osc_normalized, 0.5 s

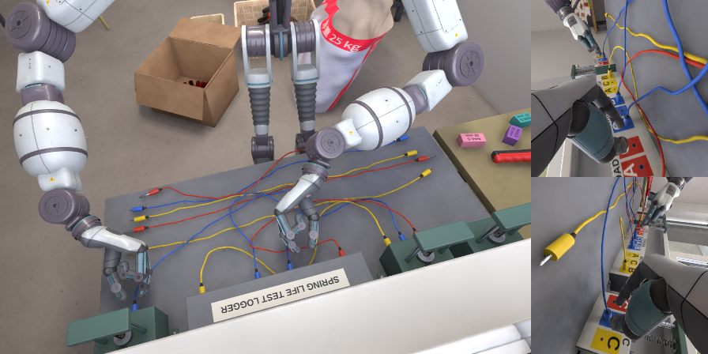R 736 -426 71, 87 10 -47, -11 99 1, 8, tips 21 38 153, 23 78 155, 9 56 80. L 657 -12 76, 87 18 -46, -21 98 -1, 6, tips 20 -40 152, 26 -77 155, 9 -56 78. Camera 966 -83 828, -57 -1 -82, 6 100 -6

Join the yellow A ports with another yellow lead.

[-0.213, 0.010, 0.074, 0.017, 0.002, -0.571, 0.83, 0.000, 0.000, 0.000, 0.000, 0.000, 0.000, 0.000, -0.005, 0.048, -0.358, 0.580, 0.069, -0.026, -0.016, 0.733, 0.83, 0.006, 0.016, 0.007, -0.016, -0.011, 0.000, -0.006, 0.004, 0.076]
